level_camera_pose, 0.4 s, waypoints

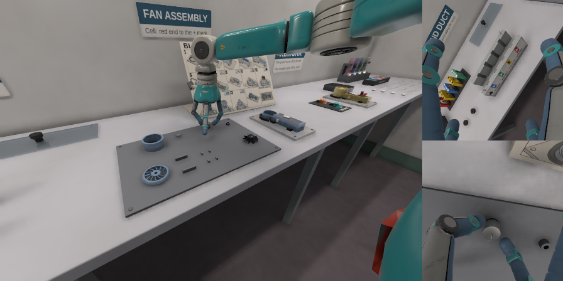R -12 224 488, 0 100 0, 100 0 -7, 28, tips 0 -21 123, 96 0 108, 0 20 123, -94 0 110. L -411 -122 -168, -14 62 77, 98 -1 19, 126, tips 0 73 123, 73 0 123, 0 -73 123, -73 0 123. Base. Head -38 32. Camera 247, 0 52 85, 100 0 0
R497556372500600500600500493028t500500500i500500500m500500500r500500500 L397470208486562577598499519126t500500500i500500500m500500500r500500500 B500500500 E500500

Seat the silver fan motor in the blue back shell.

R497556372500600501600500493017t500506500m500495500r498500498
